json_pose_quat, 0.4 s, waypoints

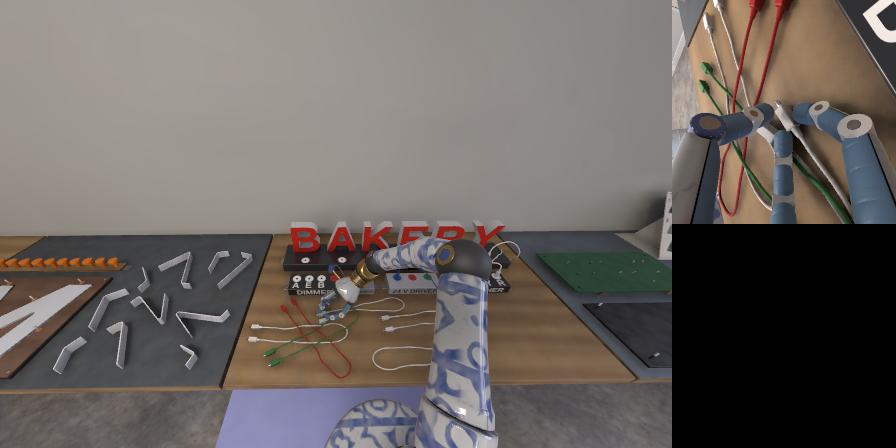R 490 177 19, -28 70 -66, 25 -61 -75, 20, tips 0 -19 147, 16 9 147, -16 8 146. Base. Camera 28 149 714, 82 -2 -58, -2 -100 0
{"arm": {"position": [0.490, 0.177, 0.019], "rotation": [0.405, -0.895, -0.172, 0.076], "gripper": 0.020, "thumb": [0.000, -0.019, 0.147], "index": [0.016, 0.009, 0.147], "middle": [-0.016, 0.008, 0.146]}, "base": [0.000, 0.000, 0.000]}

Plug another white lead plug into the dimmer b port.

{"arm": {"position": [0.488, 0.181, 0.017], "rotation": [0.406, -0.895, -0.167, 0.078], "gripper": 0.024, "thumb": [0.000, -0.017, 0.147], "index": [0.014, 0.008, 0.147], "middle": [-0.019, 0.012, 0.149]}}
